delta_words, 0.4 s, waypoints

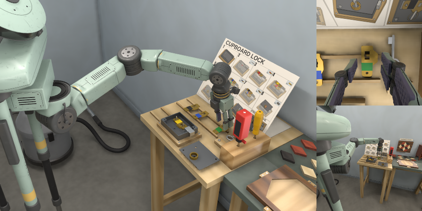R 274 880 1128, 17 98 10, 52 0 -85, 47. Base. Camera 932, 0 58 82, 100 0 0

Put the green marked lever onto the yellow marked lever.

R right 6 down 23 away 2 tipaway 1
